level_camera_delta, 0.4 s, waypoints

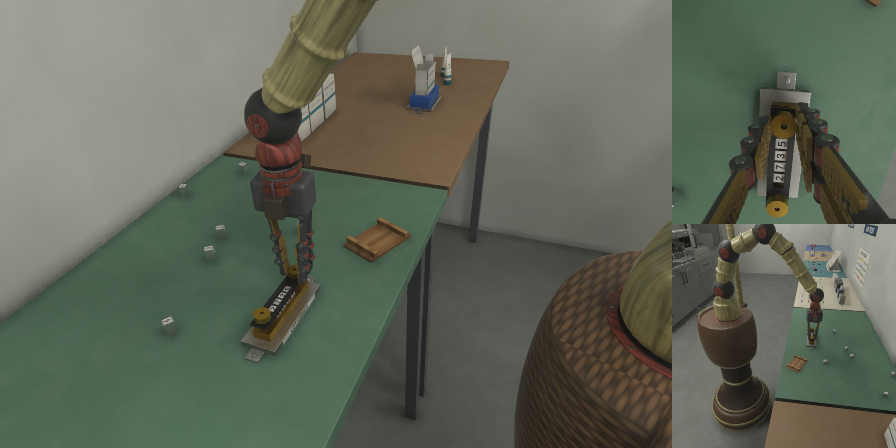R -109 549 679, 0 100 0, 96 0 -29, 25. Base. Camera 618, -4 57 82, 100 7 0

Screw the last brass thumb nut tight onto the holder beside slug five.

R499500499499614500493 B500499500
